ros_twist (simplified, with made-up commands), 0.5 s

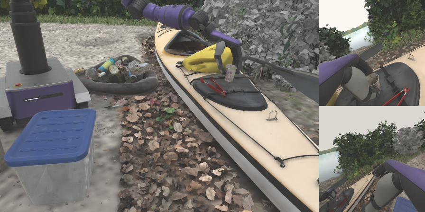R 692 204 841, 13 76 -63, 99 -5 15, 168, tips 26 -19 216, 37 182 218, 7 183 219, -22 184 213, -49 181 180. L 899 958 374, 28 -1 -96, -50 -86 -13, 50, tips 27 -41 218, 37 -118 220, 7 -116 219, -21 -112 213, -48 -116 191. Camera 1867 -45 778, -79 44 -43, 49 87 0

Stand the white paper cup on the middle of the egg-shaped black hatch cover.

right_twist: {linear: {x: 0.000, y: 0.000, z: 0.000}, angular: {x: 0.00, y: 0.00, z: 0.00}}
right_gripper: {position: 0.168}
right_thumb: {thumb_x: 0.000, thumb_y: 0.000, thumb_z: 0.000}
right_index: {index_x: 0.000, index_y: 0.000, index_z: 0.000}
right_middle: {middle_x: 0.000, middle_y: 0.000, middle_z: 0.000}
right_ring: {ring_x: 0.000, ring_y: 0.000, ring_z: 0.000}
right_little: {little_x: 0.000, little_y: 0.000, little_z: 0.000}
left_twist: {linear: {x: 0.004, y: 0.027, z: -0.090}, angular: {x: 0.00, y: 0.00, z: 0.06}}
left_gripper: {position: 0.034}
left_thumb: {thumb_x: 0.000, thumb_y: 0.000, thumb_z: 0.000}
left_index: {index_x: 0.000, index_y: 0.000, index_z: 0.000}
left_middle: {middle_x: 0.000, middle_y: 0.000, middle_z: 0.000}
left_ring: {ring_x: 0.000, ring_y: 0.000, ring_z: 0.000}
left_little: {little_x: 0.000, little_y: 0.000, little_z: 0.000}
